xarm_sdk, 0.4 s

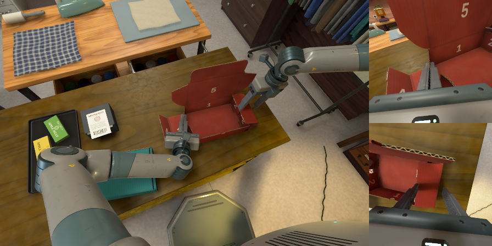R 545 -182 96, -2 16 -99, 8 -98 -17, 74. L 568 99 38, 88 -25 -40, -27 -96 0, 2. Base. Camera 214 212 781, 40 -14 -91, -21 -98 5
right.set_servo_cartesian([545.1, -182.4, 95.8, -170.5, 0.1, 4.5])
right.set_gripper_position(489)
left.set_servo_cartesian([568.2, 98.6, 38.2, 179.3, -66.3, -15.2])
left.set_gripper_position(14)
base.move(0.0, 0.0, 0.0)

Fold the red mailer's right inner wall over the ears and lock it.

right.set_servo_cartesian([545.5, -178.5, 82.9, -150.3, -0.1, 4.1])
right.set_gripper_position(449)
left.set_servo_cartesian([568.4, 98.4, 38.1, 179.5, -66.5, -15.3])
left.set_gripper_position(0)
base.move(0.1, 0.0, 0.0)
